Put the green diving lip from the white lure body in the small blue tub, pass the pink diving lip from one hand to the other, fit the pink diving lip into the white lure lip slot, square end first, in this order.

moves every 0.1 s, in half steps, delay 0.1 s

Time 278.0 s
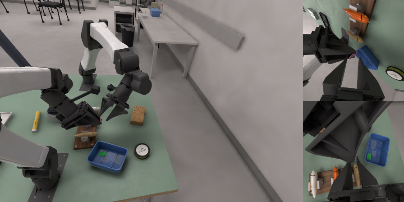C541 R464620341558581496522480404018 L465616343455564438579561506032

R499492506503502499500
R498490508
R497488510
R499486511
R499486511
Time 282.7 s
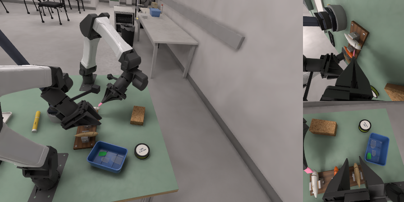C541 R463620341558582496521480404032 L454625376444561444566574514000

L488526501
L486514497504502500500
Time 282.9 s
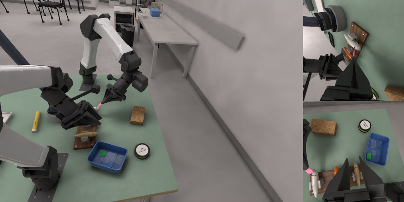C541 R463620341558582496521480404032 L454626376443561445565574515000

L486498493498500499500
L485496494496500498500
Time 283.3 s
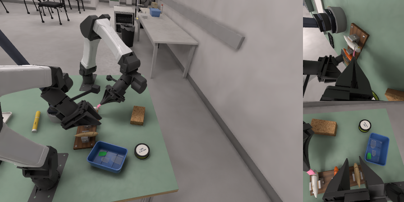C541 R463620341558582496521480404032 L453627376442561446565575515000

hold
L495492497497500496500
L495496502500500496500
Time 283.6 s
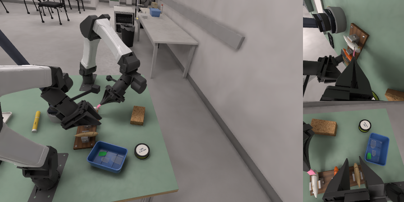C541 R463620341558582496521480404032 L453627375442561446565574515000

hold
L494496503501500494500
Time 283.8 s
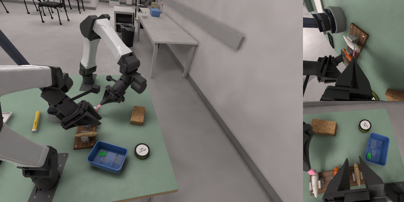C541 R463620341558582496521480404032 L453628376442561446565574515000

hold
L495498502502500492500
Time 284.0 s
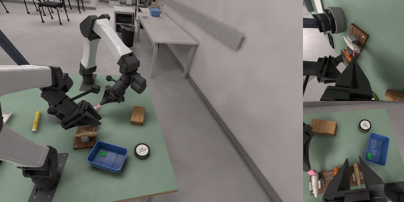C541 R463620341558582496521480404032 L453628376443561446565574515000

L495498502
L493502501502500492500
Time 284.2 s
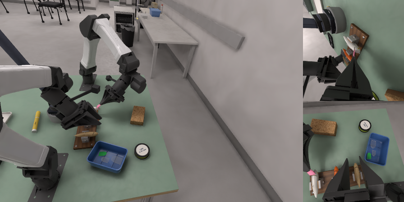C541 R463620341558582496521480404032 L452628376443562446566574515000

L492502503
L492500503
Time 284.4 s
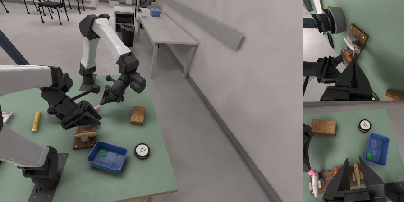C541 R463620341558582496521480404032 L452628376443562446566574515000

L492500503
L491500500
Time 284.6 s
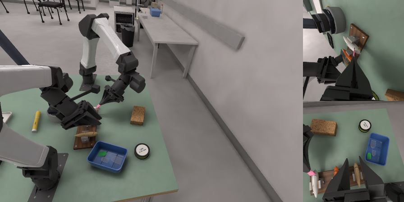C541 R463620341558582496521480404032 L452628376444562445566573515000

L488496496500500496500
L486494493496500498500
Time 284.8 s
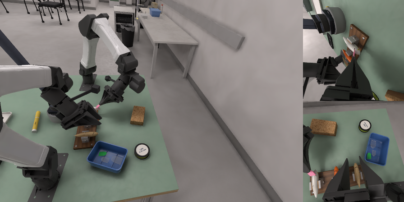C541 R463620341558582496521480404032 L452628376444562446566573516000

L484494492
L483496493
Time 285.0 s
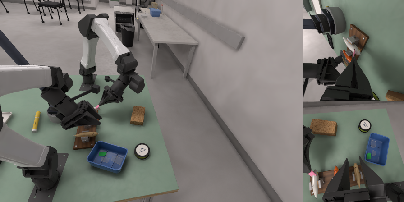C541 R463620341558582496521480404032 L451629375444562446567573515000

hold
hold
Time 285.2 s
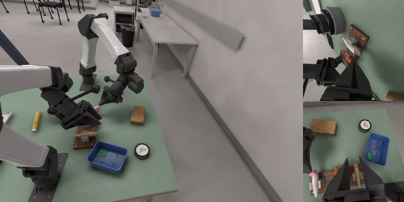C541 R463620341558582496521480404032 L451629375444562446567573515000

L489492494
hold
hold
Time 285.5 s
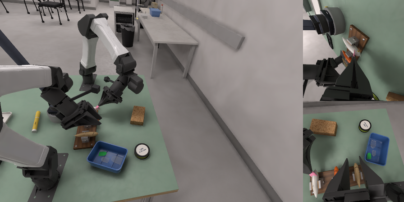C541 R463620341558582496521480404032 L450629375444563445567573515000

L495494497498500499514
L499498502500500500500
L507498504
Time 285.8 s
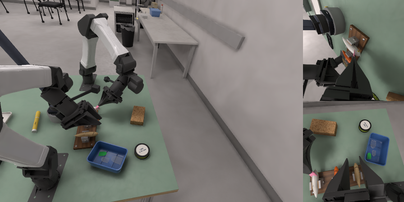C541 R463620341558582496521480404032 L450629375444563445567573515014

L514496507501500503500
L525490513502500501500
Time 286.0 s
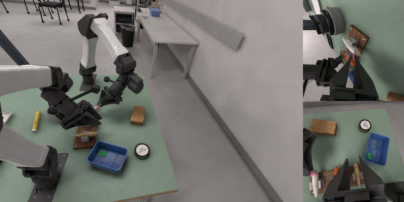C541 R463620341558582496521480404032 L451629376444563445567573516014

L536480521502502496526
L549456532497500489500
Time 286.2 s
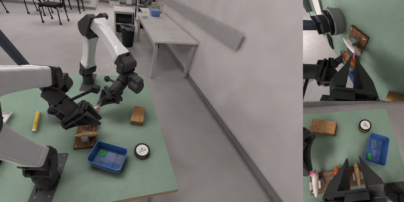C541 R463620341558582496521480404032 L452629376444562445567573515025

L555434547492502480500
L559424560491502475500
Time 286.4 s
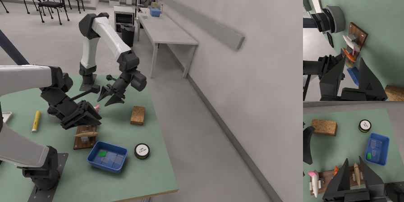C541 R463620341558582496521480404032 L456625378446563444568572515040

L558422566490504472500
L549428562490504472500
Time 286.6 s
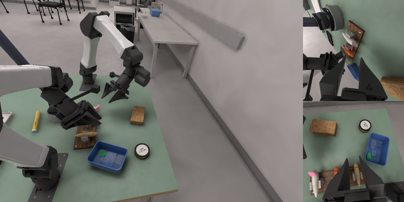C541 R463620341558582496521480404032 L460622380449564442570570514040

L535442550492506477500
L520462535
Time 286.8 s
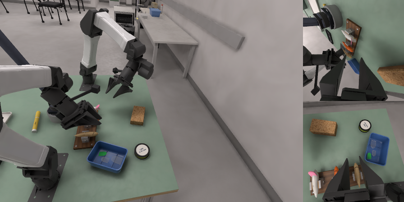C541 R463620341558582496521480404032 L464617384453565440574566513040

hold
L503484515500506491500
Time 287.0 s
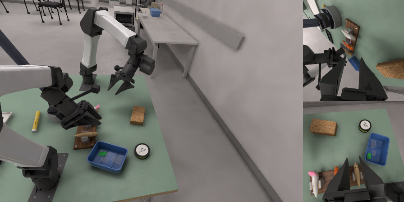C541 R463620341558582496521480404032 L465616386454565439576564511040

R501490507 L503488511
hold
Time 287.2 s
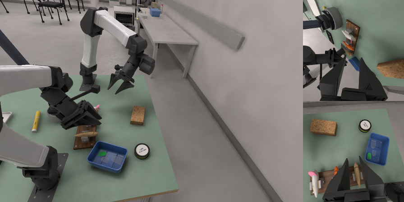C541 R463620341558582496521480404032 L465615387454565440576564510040

hold
hold
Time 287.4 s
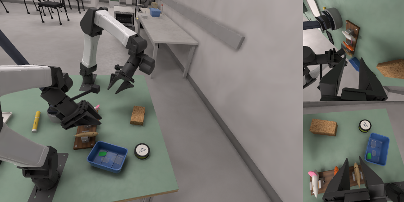C541 R463620341558582496521480404032 L465615387453565440576564510040

hold
hold
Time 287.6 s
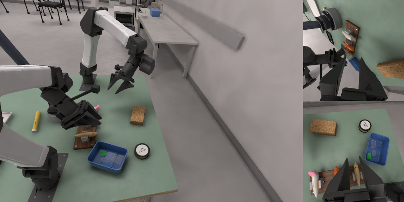C541 R463620341558582496521480404032 L465615387453565440576564510040

hold
hold
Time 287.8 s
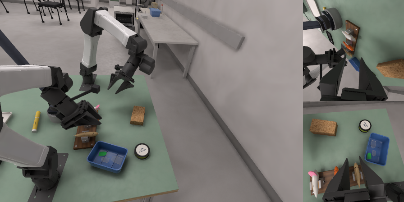C541 R463620341558582496521480404032 L465615387454565440576564510040

hold
hold
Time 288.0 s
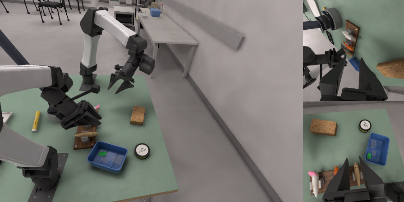C541 R463620341558582496521480404032 L465615387454565440576564510040

done
